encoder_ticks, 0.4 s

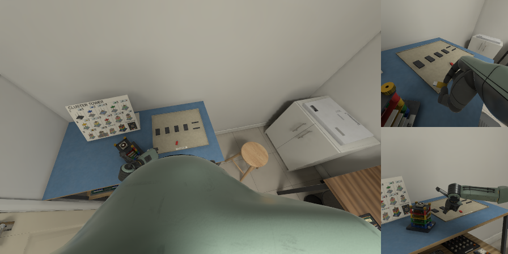R joints -51 -4 99 -46 -92 124, 463 198 82, 42 15 -89, 38 -93 2, 3, tips 22 40 128, 24 71 131, 8 54 75, -13 52 68. Torso joints 826. Base. Camera 97 -14 941, 52 -11 -85, -20 -98 0
1473,2001,3178,1528,996,3459,3,22,40,128,24,71,131,8,54,75,-13,52,68,826,0,0,2048

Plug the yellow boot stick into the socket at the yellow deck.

1361,2066,3114,1531,985,3478,0,23,52,123,26,59,125,8,54,75,-13,52,68,826,0,0,2048
